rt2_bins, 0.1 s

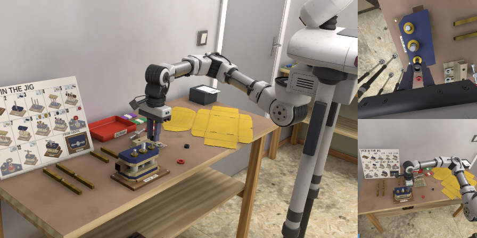R 621 287 963, 0 0 -100, 98 -18 0, 20. Base. Camera -56 1377 1547, 44 -82 -37, -86 -50 9

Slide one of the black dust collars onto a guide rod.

0 128 128 128 128 128 128 255 128 128 128
